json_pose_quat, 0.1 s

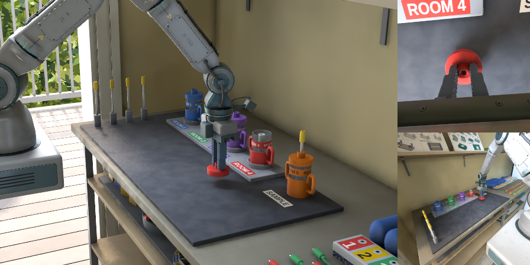R 555 -192 68, 1 0 -100, 2 -100 0, 18. Base. Camera -118 -1502 656, 40 86 -33, 91 -42 0
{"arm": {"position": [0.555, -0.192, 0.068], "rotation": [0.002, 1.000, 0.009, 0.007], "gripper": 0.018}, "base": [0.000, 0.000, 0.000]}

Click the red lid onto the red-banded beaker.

{"arm": {"position": [0.582, -0.181, 0.110], "rotation": [0.000, 1.000, 0.009, 0.027], "gripper": 0.012}}
